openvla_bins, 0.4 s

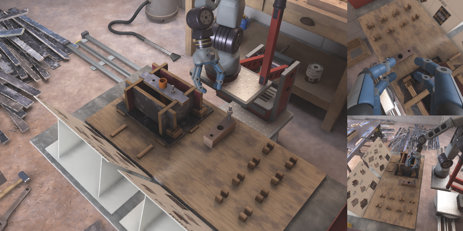R 136 -107 1308, 17 95 28, -96 22 -17, 39, tips 18 -28 147, 18 28 147, -18 28 147, -18 -28 147. Camera 1984, -2 -69 -73

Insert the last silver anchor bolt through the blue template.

184 156 131 147 122 133 80 128 128 128 128 128 128 128 128 128 128 128 128
